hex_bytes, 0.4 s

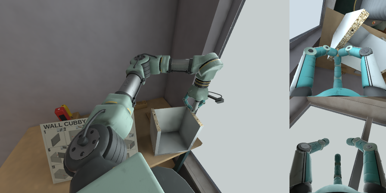R 478 655 -136, 66 75 -9, 7 5 100, 50, tips 0 -33 147, 29 17 147, -28 16 147. L 252 363 382, 0 100 1, -33 1 -94, 3, tips 0 10 132, 9 -4 132, -8 -4 132. Base. Head 57 36. Camera 1419, 0 59 81, 100 0 0

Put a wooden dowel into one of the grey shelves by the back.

800800800800800800A618008008008008008008008008007F98088BF800800800D1F8007267037178856898EF888684800800800800800
